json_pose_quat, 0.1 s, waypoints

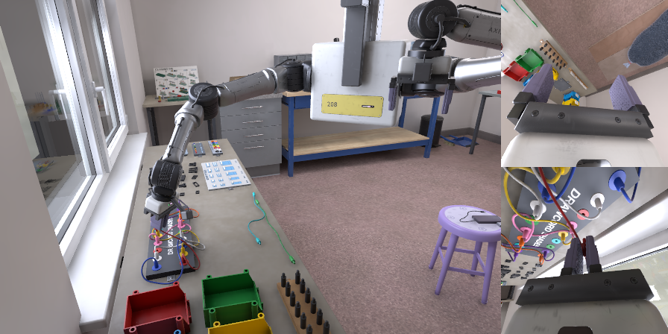R 646 -424 123, 8 -30 -95, 99 12 5, 10. L 430 220 482, 0 0 -100, 0 100 0, 94. Base. Camera 1225 250 634, -80 -47 -37, -49 87 -4
{"right": {"position": [0.646, -0.424, 0.123], "rotation": [0.131, 0.659, 0.736, -0.085], "gripper": 0.010}, "left": {"position": [0.430, 0.220, 0.482], "rotation": [0.000, 0.000, 1.000, 0.000], "gripper": 0.094}, "base": [0.000, 0.000, 0.000]}

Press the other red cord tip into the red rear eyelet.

{"right": {"position": [0.651, -0.428, 0.070], "rotation": [0.165, 0.667, 0.709, -0.157], "gripper": 0.000}}
